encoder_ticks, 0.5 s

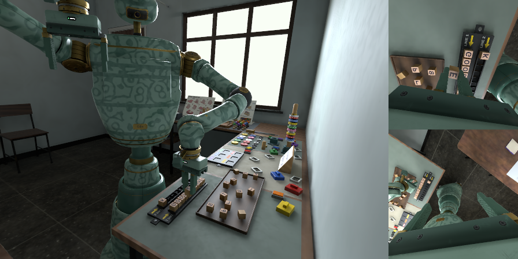R joints 124 39 -95 113 -102 115 -144, 385 -147 469, 0 0 -100, 0 -100 0, 110. L joints 64 34 -91 96 89 -91 41, 423 155 88, 0 1 -100, -79 -61 0, 21. Torso joints 383. Base. Camera 965 6 437, -93 27 -24, 27 96 4
3459,2491,967,3334,890,3353,410,110,2780,2436,1014,3141,3061,1014,2509,21,383,0,0,2048

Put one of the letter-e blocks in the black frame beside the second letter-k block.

3459,2491,967,3335,889,3353,411,110,2740,2342,973,3170,3001,997,2727,13,383,0,0,2048
